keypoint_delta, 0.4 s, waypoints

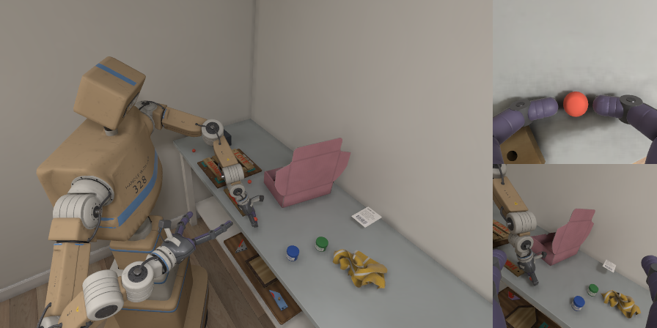R -92 615 543, 55 7 83, 80 -33 -50, 126, tips 0 -74 146, 0 74 147. L 71 1027 911, 40 91 5, 12 0 -99, 30, tips 0 24 130, 0 -22 130. Base. Camera 1030, 2 61 79, 100 -3 0

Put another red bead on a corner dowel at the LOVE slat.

R500500500 L500501501499499506501500492t500495500i500503500 B500500501
